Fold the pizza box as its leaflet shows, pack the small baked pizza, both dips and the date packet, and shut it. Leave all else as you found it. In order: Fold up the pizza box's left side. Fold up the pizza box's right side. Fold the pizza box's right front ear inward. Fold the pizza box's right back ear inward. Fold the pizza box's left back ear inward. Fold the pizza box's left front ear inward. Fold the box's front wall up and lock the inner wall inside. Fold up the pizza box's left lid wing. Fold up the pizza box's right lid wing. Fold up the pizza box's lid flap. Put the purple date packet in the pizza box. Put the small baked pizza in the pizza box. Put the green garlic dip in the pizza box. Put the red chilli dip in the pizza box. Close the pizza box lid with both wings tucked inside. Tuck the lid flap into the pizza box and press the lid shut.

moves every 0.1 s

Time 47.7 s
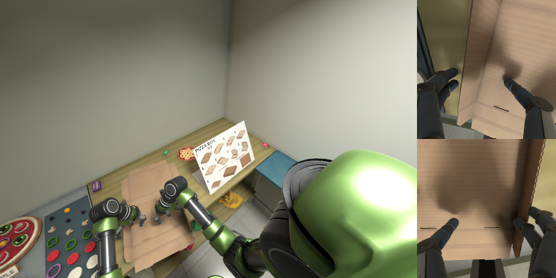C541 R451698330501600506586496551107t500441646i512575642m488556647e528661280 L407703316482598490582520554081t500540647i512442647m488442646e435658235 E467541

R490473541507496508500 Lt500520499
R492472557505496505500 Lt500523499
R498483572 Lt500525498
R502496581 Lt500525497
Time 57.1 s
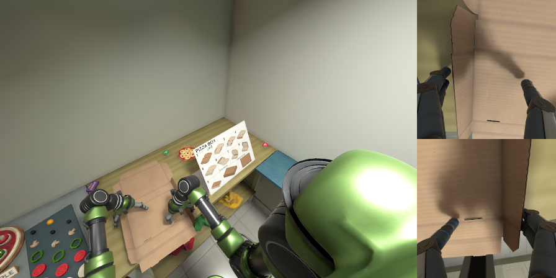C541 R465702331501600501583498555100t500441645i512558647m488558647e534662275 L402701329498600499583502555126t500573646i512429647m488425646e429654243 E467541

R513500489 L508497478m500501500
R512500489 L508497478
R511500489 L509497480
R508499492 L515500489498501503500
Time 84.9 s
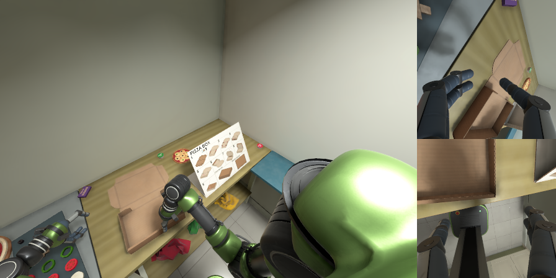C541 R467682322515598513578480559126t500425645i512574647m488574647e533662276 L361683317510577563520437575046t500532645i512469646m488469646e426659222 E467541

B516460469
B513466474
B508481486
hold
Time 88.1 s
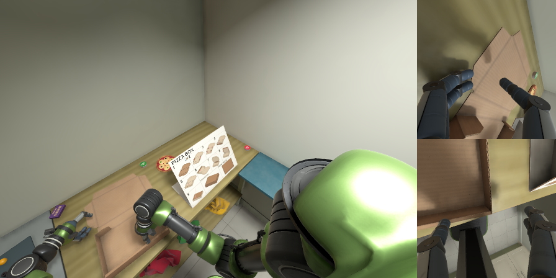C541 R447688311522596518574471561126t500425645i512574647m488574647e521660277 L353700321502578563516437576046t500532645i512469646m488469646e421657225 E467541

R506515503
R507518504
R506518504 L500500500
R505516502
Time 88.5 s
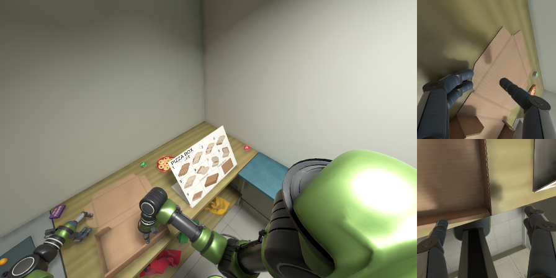C541 R447690313517597515576477561126t500421644i512574647m488574647e523660278 L352700321502578563516437576046t500532645i512469646m488469646e420657226 E467541

R506514498t500504502
R507513495t500505503
R508512493t500506503
R509512492t500507504 L500499501
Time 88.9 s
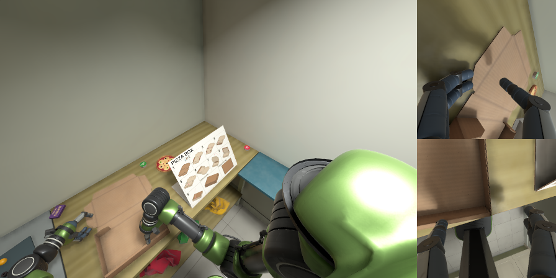C541 R449690312516598515577478561126t500421644i512574647m488574647e525661276 L353700321502578563516438576046t500532645i512469646m488469646e421657226 E467541

R509512492t500508503 L501499507
L503499514
Rt500509503 L503499519
R504512499t500509504 L503499520
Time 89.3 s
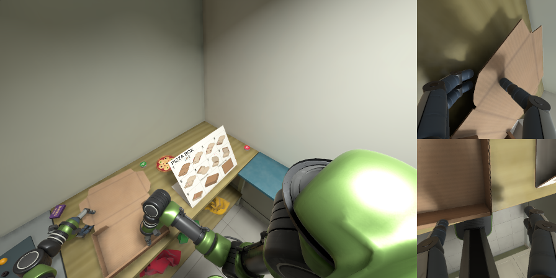C541 R450690311516598515577478560126t500422644i512574647m488574647e526661276 L353700326502578563516437576046t500532645i512469646m488469646e419656228 E467541

R500509500t500509504 L502500515
R495505499t500510504
R489500497
R484494495505499494500
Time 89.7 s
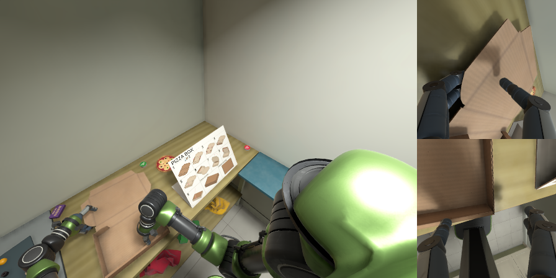C541 R447689310518597515576476561126t500430647i512574647m488574647e524661276 L354700329502578563516438576046t500532645i512469646m488468647e419656229 E467541

R478487499509500498500t500505502
R473482504514500505500t500501501 Lm500501500
R461488507517499517500t500497499
R451501508519498527500t500494498
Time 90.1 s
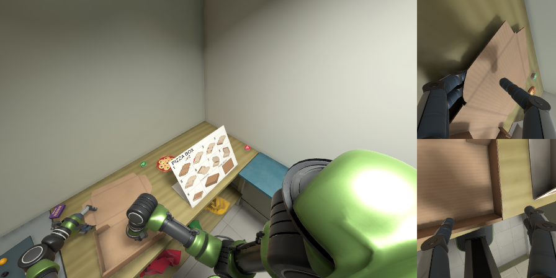C541 R437685311509595530578475557126t500431648i512574647m488574647e520660276 L354700328502578563516437576046t500532645i512469646m488469647e420656229 E467541

R447518508519496532500t500494498 L502498499
R450532509520495533500t500495498 Li500500501
R464542511521495531500
R480546512521495527500 Lt500503500i500497500m500497500
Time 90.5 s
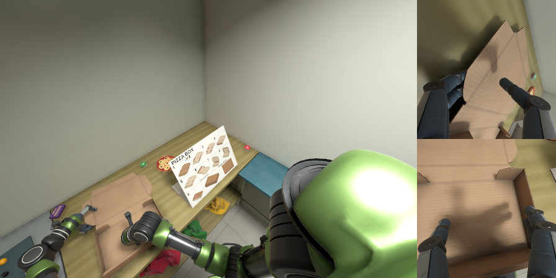C541 R419696315474583550581490558126t500425646i512574647m488574647e528661272 L354700328502578563516437576046t500532645i512469647m488469647e420656229 E467541

R493540509516497519500
R500531505
R502524502
R502522500
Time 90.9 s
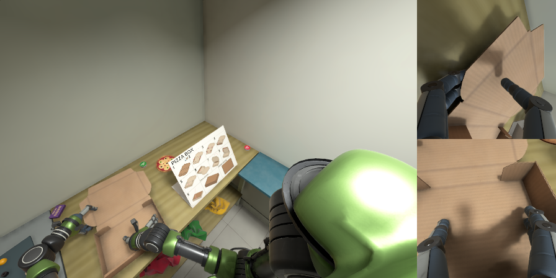C541 R417705317463572558581495559126t500424645i512574647m488575646e535662270 L354701329502577563516437576053t500534645i512466646m488464647e419656229 E467541

R502518500
Rt500502501 Lm500503499
Rm500497501 Lm500504499
hold
Rm500496502 Lm500504499
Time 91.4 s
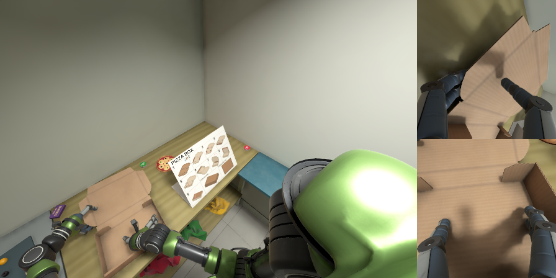C541 R416705318461571558581495559126t500425646i512574647m488577645e535662271 L354700329502577564516437576053t500535645i512466646m488464647e418656230 E467541

Rm500495502 Lm500505499
Rm500494503 L500496500501506506500t500503500i500497500m500502499
L501491501504515516500m500502500
Rm500493503 L501484501506524525500t500505500i500495500m500499500
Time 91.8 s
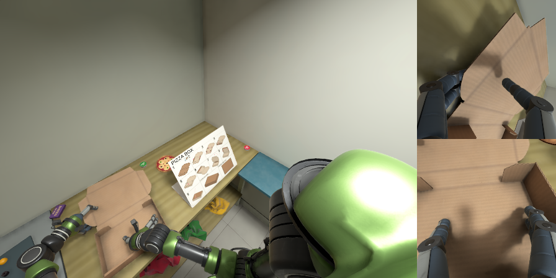C541 R416705318462571559581495559126t500425646i512574647m488577646e535662271 L354699329500575566530437572057t500537645i512464646m488462647e418655230 E467541

Rt500501500 L502477500504529529500m500499500
Rm500492503 L504471498501532529500t500506500i500495500m500498500
L508466496498532528500i500496500m500498500
Rm500491503 L513464493496530528500t500505500i500494500m500497500
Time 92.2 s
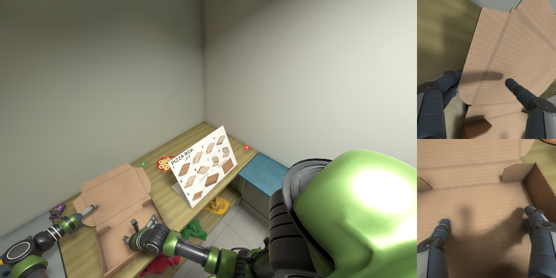C541 R417705318462571559581495559126t500425645i512574647m488577646e535662271 L356690328499574567572454552069t500543645i512458647m488455647e414654232 E467541

L519463488496527528500i500496500
Rm500490504 L524463483496522528500t500505500i500495500m500498499
L528465479496516526500
Rm500489504 L531468474498511525500t500504500i500497500m500501500
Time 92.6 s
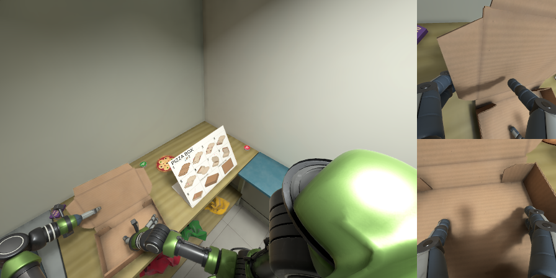C541 R417705318462571559581495559126t500425645i512574647m488576646e535662271 L363677322491575566593483533080t500547645i512453647m488449646e418656230 E467541

L533472469502507523500
Rm500488504 L534478466507505522500m500504500
Rt500502501 L534484464512504522500
Rm500487504 L533491465514502522500m500505500
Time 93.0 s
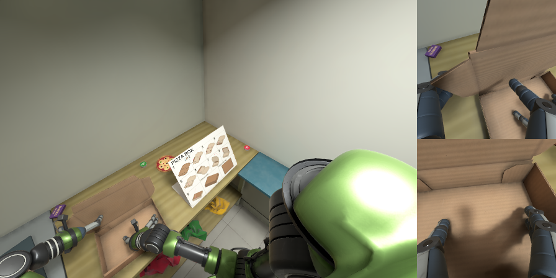C541 R417705318462571559581495559126t500424645i512574647m488576646e535662271 L373670311476564573596505527082t500549645i512450646m488450646e433661220 E467541

L531497467516500521500
Rm500486505 L528503470516499520500i500503500m500504501
Rt500502502 L527509472516498520500i500504501
L515506485510498512500
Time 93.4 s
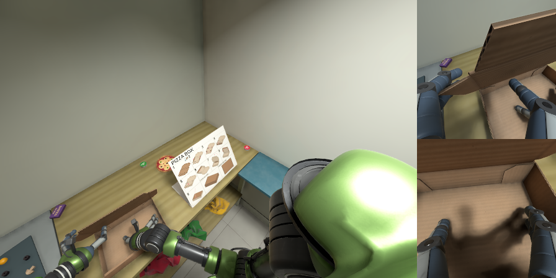C541 R417705318462571559581495559126t500424646i512574647m488576645e535662271 L382671301463542583593521530082t500549645i512451646m488450646e454662205 E467541

Rm500485506 L495497509499500498500i500504501m500505501
L474492533490502485500i500503500
Rt500503501m500485505 L461496549486502477500
L458508554483494474500i500502500
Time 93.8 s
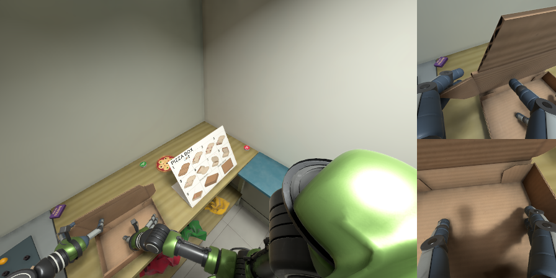C541 R416705318462571559581495558126t500424646i512574647m488575646e534662271 L374669311472554579596509528080t500549645i512452646m488453647e443662212 E467541

Rt500504501m500484505 L460521553478482472500m500505500
Rm500484505 L467531548472474474500
L474535541467471477500m500503500
Rt500504501m500483505 L483536534465473483500
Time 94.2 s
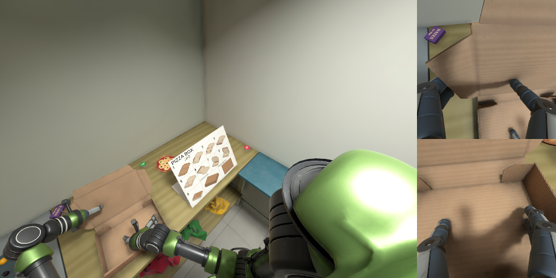C541 R417705318462571559581495558126t500424645i512574647m488576646e534662271 L362679325475583549586496551082t500551645i512452647m488451647e424657230 E467541

L490534527466476488500t500498501
Rm500482505 L497528522469479493500
L502522519473483498500m500506500
Rt500505502m500481505 L507515517479487501500t500499500i500500501
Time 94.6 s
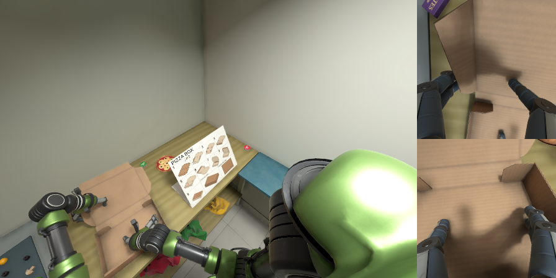C541 R417705318462571559581495558126t500424645i512574647m488576646e535662271 L360687331475596512573511568079t500548646i512454647m488450647e416649246 E467541

L510510515485491503500i500499500m500507500
Rm500481506 L513506514491494502500t500501500i500498500
Rm500480506 L514504512t500503500m500508500
Rt500506503 L514503511499498499500
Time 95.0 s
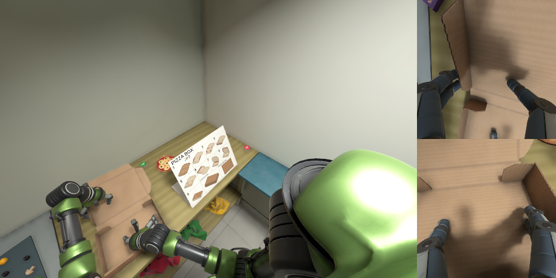C541 R417705318462571559581495558126t500424645i512574647m488576645e535662271 L364689335472596501569519570079t500546645i512450647m488450647e416646253 E467541

L512503510501500498500t500504500i500501499
Rm500479507 L509502506502501498500t500505500m500509499
L505498499501500501500i500504499
Rm500478507 L503490492501500501500i500505500
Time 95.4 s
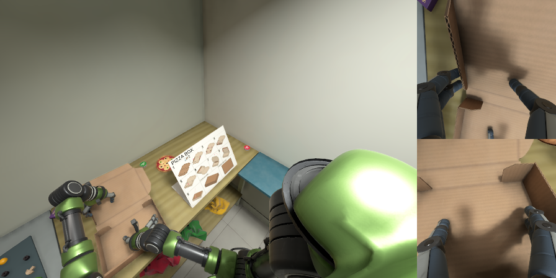C541 R417705318462571559581495558126t500424645i512574647m488576646e535662271 L366688336473596503570517570082t500550646i512450646m488452646e416646253 E467541

Rt500506503 L504480486502501499500t500502500i500505500m500508500
Rm500478507 L515480496503502497500
Rt500507503m500477507 L533489517504503498500t500499500
L550500538504503498500t500498500i500504501m500504500
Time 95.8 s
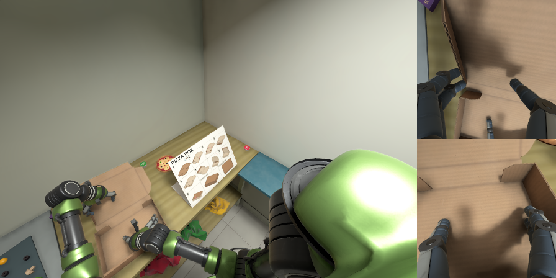C541 R417705318462571559581495558126t500424646i512574647m488576646e535662271 L372683337475596508572513568081t500551646i512447646m488457646e418648251 E467541

Rm500477506 L560506551505503499500i500508501m500501500
Rt500507502 L562508554505502499500i500504501m500495500
Rm500476506 L562508553505502499500i500499500m500494500
Rt500508503 L562508552505503499500
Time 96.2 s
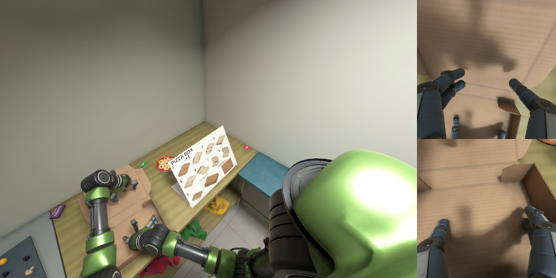C541 R416705318463571559581494558126t500423645i512574647m488575646e534662271 L393685355476596514574509567079t500549646i512454647m488454646e425647257 E467541

Rt500509504 L561508551505503499500m500497500
L550506542505502499500
Rt500510504m500476506 L530504526
hold
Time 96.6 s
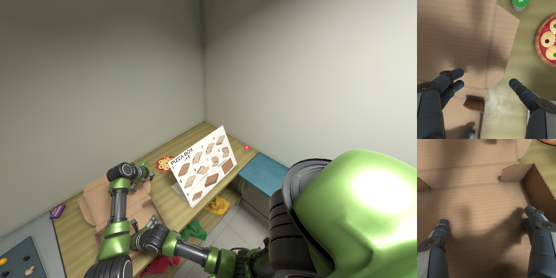C541 R416705318463571559581494558126t500423645i512574647m488575646e534662270 L408687368477596518575506566080t500549646i512453647m488452646e430644263 E467541

L502501502
Rt500511504
hold
Rm500475506
Rt500511504
L498501500
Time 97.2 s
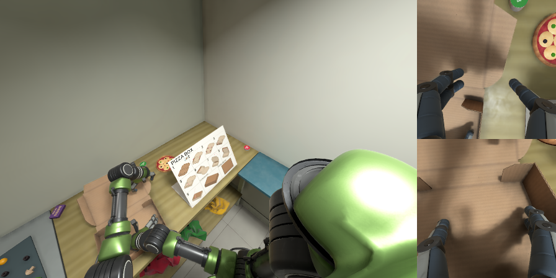C541 R416705318462571559581495558126t500424645i512574647m488575646e534662271 L409687368477596519575505566080t500549646i512452647m488452646e431644264 E467541

Rt500512504m500474507 L497501500
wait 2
Rm500473507
hold
Rt500512505m500472507
Rt500513505 L499501500
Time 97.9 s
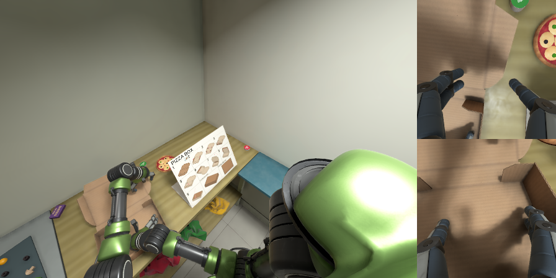C541 R416705318462571559581495558126t500424645i512574647m488576646e534662271 L408687368477596519575505566080t500549646i512452647m488452646e431643264 E467541

L496513509495498503500
Rm500471507 L493528519489495506500
L492532520485492510500
L492526514484490513500
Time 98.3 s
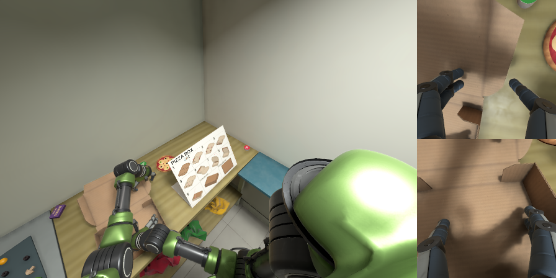C541 R416705318462571559581495558126t500424645i512574647m488575646e534662271 L406694372471595508571516568080t500549646i512452647m488452646e430636273 E467541

Rm500470507 L489515502488492512500
Rt500514505 L486507494493495508500
L486500488502500500500
Rm500470507 L488494486509506492500
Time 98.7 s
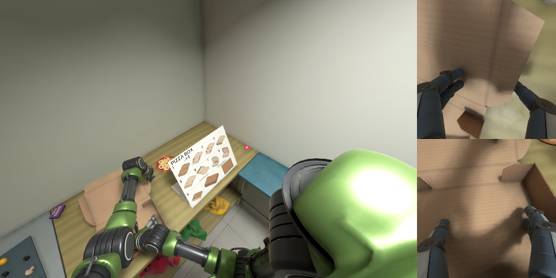C541 R416705318462571559581495558126t500424645i512574647m488575646e534662270 L402698371461592496564530571080t500549646i512452647m488452646e430631277 E467541

L492490486515510486500
Rm500469507 L492488485518513483500
Rt500515505 L492488484519514482500t500496500i500501500m500502500
L491489484518514483500t500491500i500504500m500505500
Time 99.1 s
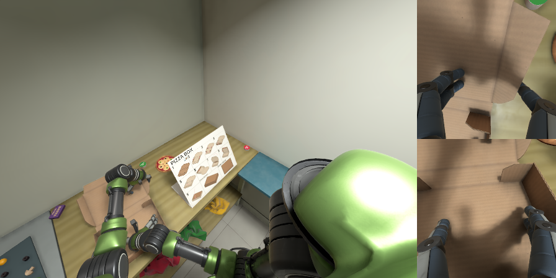C541 R416705317462571559581495558126t500424645i512574647m488574646e534662270 L400694368478596517576505565085t500555645i512454646m488452646e426641265 E467541

L490491484515512485500t500487500i500506500m500508500
Rt500515505 L487493484512509488500m500506500
L484496484507506492500t500494501i500498501m500502500
Rt500515505m500469507 L482499484t500499500i500494501m500498500
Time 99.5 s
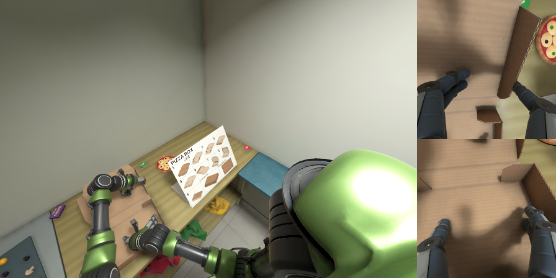C541 R416705318462571559581495558126t500424645i512574647m488575646e534662270 L397691363494594533582486556070t500548645i512463646m488459646e423646258 E467541

L482501486500500499500t500501500i500492501m500497500
L484502488498498501500i500492501m500496500
L491499492499499501500t500497500
L500494495501501499500i500494500
